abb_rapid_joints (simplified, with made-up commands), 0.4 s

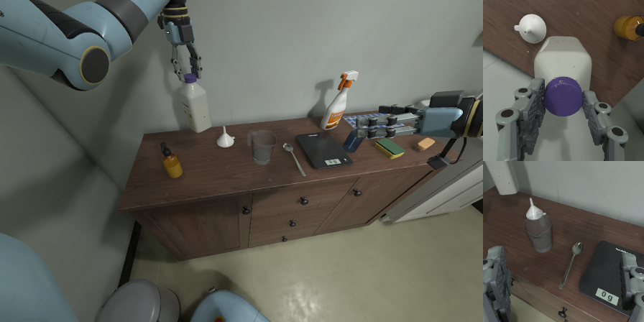R joints 35 -5 62 58 -77 -76, 615 1 1092, 25 87 -43, 96 -27 0, 104. L joints 40 35 67 28 -110 -117, 520 528 1107, 0 0 -100, -97 22 0, 40. Torso joints 643. Camera 137 47 1323, 56 40 -73, 57 -82 0
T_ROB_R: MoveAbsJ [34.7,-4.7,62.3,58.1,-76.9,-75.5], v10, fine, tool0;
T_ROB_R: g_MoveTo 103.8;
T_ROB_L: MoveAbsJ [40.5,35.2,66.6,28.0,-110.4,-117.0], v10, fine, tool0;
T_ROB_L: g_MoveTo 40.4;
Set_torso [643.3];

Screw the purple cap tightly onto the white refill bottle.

T_ROB_R: MoveAbsJ [34.6,-4.7,62.6,58.1,-76.9,-75.4], v10, fine, tool0;
T_ROB_L: MoveAbsJ [34.4,35.9,61.7,29.4,-100.4,-119.3], v200, fine, tool0;
T_ROB_L: g_MoveTo 31.3;
